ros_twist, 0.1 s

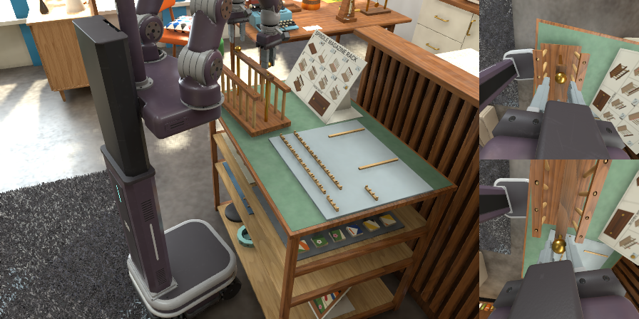R 463 -22 293, -1 0 -100, 98 19 -1, 27. L 499 237 305, 0 0 -100, 97 -26 0, 38. Base. Camera -419 -1084 908, 45 64 -62, 82 -58 -1

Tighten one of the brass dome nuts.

right_twist: {linear: {x: 0.000, y: 0.000, z: 0.000}, angular: {x: 0.00, y: 0.00, z: 0.00}}
right_gripper: {position: 0.000}
left_twist: {linear: {x: 0.002, y: -0.005, z: 0.000}, angular: {x: 0.00, y: 0.00, z: 0.00}}
left_gripper: {position: 0.038}
cmd_vel: {linear: {x: 0.000, y: 0.000}, angular: {z: 0.00}}
